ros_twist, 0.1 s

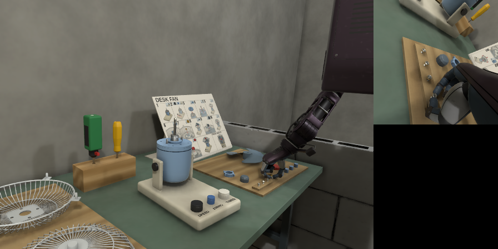R 298 -202 14, 5 -6 -100, 75 66 0, 0, tips 15 29 90, 15 47 92, 6 36 59, -8 35 52, -18 34 47. Base. Camera -21 635 363, 64 -74 -20, -75 -66 4

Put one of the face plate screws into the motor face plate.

twist: {linear: {x: 0.000, y: 0.000, z: 0.005}, angular: {x: 0.00, y: 0.00, z: 0.00}}
gripper: {position: 0.000}
thumb: {thumb_x: 0.000, thumb_y: 0.000, thumb_z: 0.000}
index: {index_x: 0.000, index_y: 0.000, index_z: 0.000}
middle: {middle_x: 0.000, middle_y: 0.000, middle_z: 0.000}
ring: {ring_x: 0.000, ring_y: 0.000, ring_z: 0.000}
little: {little_x: 0.000, little_y: 0.000, little_z: 0.000}
cmd_vel: {linear: {x: 0.000, y: 0.000}, angular: {z: 0.00}}
